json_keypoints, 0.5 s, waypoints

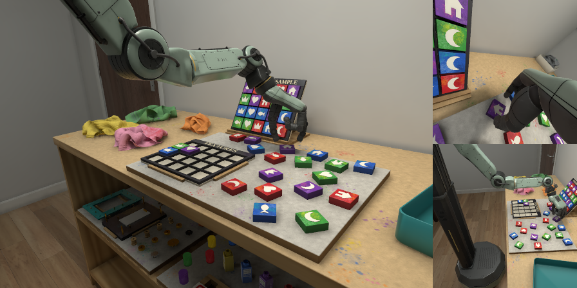R 737 -120 70, 0 0 -100, 56 -83 0, 33, tips 19 20 149, 19 92 150, 8 53 89, -13 48 79. Base. Camera -26 -542 348, 68 65 -33, 68 -73 -5
{"arm": {"points": [736.8, -120.6, 189.9, 721.9, -98.5, 69.9, 751.4, -142.4, 69.8], "thumb": [19.4, 20.3, 148.8], "index": [19.5, 92.2, 150.0], "middle": [8.1, 52.5, 89.5], "ring": [-13.3, 48.4, 79.4]}, "base": [0.0, 0.0, 0.000]}

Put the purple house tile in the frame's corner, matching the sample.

{"arm": {"points": [736.0, -120.5, 165.9, 721.1, -98.4, 45.9, 750.7, -142.4, 45.8], "thumb": [19.4, 21.2, 148.8], "index": [19.5, 91.2, 150.0], "middle": [8.1, 52.6, 89.6], "ring": [-13.3, 48.3, 79.0]}}
